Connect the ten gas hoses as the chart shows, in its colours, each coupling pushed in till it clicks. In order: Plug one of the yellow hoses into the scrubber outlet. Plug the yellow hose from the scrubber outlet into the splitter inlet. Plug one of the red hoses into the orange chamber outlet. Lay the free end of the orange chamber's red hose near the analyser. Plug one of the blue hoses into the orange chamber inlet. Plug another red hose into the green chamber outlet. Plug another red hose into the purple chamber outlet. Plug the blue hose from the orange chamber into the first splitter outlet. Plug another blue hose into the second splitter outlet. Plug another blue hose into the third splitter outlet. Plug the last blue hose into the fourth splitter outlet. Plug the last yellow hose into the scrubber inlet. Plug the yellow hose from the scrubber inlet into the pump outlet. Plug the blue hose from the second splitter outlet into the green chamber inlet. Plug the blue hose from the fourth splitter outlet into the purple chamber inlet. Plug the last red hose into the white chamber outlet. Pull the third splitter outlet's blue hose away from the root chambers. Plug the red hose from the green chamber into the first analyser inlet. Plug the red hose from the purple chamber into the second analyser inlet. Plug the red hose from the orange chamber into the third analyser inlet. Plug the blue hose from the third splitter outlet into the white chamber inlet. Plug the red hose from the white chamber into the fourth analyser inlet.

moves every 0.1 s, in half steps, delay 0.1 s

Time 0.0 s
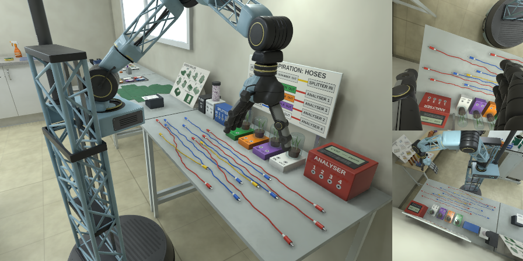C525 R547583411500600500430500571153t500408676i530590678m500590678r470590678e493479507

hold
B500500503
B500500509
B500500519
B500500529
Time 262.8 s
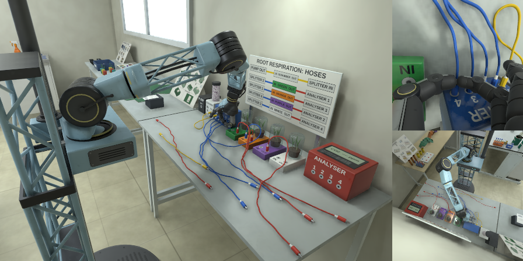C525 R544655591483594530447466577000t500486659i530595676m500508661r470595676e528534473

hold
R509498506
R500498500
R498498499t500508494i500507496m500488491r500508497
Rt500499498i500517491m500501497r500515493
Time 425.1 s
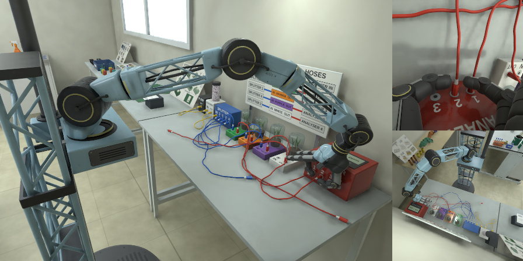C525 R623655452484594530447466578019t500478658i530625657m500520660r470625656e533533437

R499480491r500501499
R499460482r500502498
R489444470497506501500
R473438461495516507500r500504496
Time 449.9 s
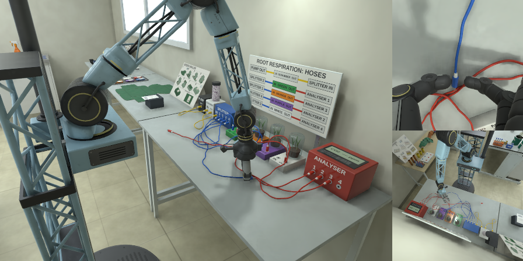C525 R555661468509599505506494600022t500476658i530625657m500522660r470623659e505485462

R500510500
R500508500
R500508500
R500508500
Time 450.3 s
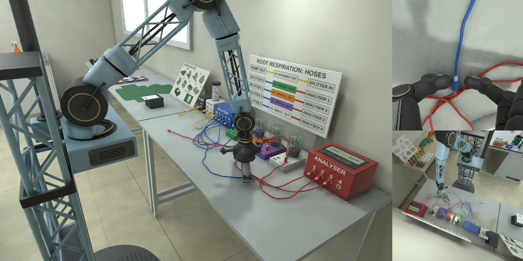C525 R555663468509599505507494600022t500476658i530625657m500522660r470623659e506487462

R500506500
R500506500
R500506500
R500506500
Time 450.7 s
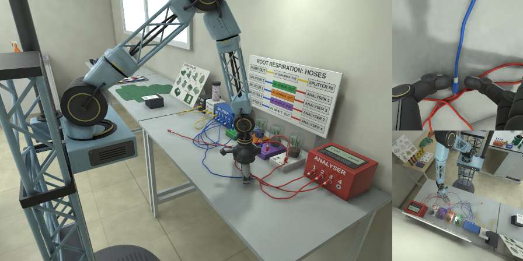C525 R555665468509599505506494600022t500476658i530625657m500522660r470623659e507488462

R500506500
R500506500
R500506500
R500500500
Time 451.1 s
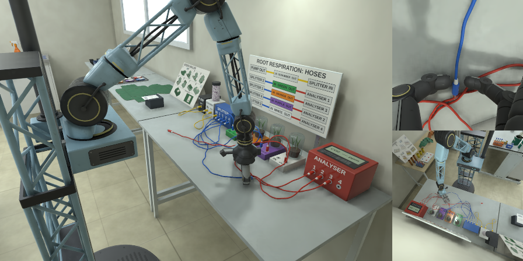C525 R555666468509599505507494600022t500477657i530625657m500522660r470623659e508488462

hold
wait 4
R498500499
Rt500501501m500498500r500502498
Rt500505501m500495500
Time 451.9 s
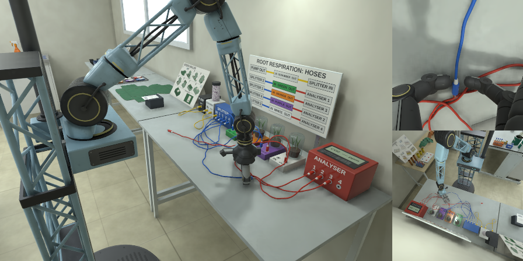C525 R554666468509599505506494600022t500476657i530625657m500522660r470623659e507488462

Rt500505500
Rm500495500
R500500500t500504500m500495500
Rm500495500
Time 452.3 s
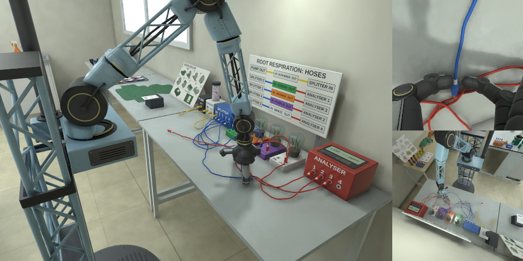C525 R554666468509599505506494600013t500481658i530625657m500516660r470622660e507488462

Rt500503500m500495500
Rt500504500m500495500
Rt500504500m500495500
Rt500504500m500495500
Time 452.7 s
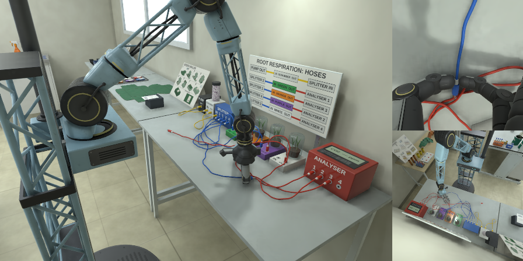C525 R554665468509599505506494600004t500484658i530625657m500511660r470622660e507488462

Rt500502499m500496498
Rt500503497i500497502m500494496r500501499
Rt500504497i500496503m500493496r500499500
R500498500i500496503m500494497r500499501
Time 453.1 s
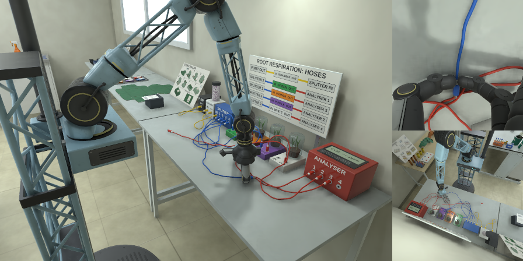C525 R554665468509599505506494600001t500485658i530623659m500509660r470621660e507488462

R497494501i500495504
R489494500i500495504r500502499
R480496503
R471498503i500496503r500499500
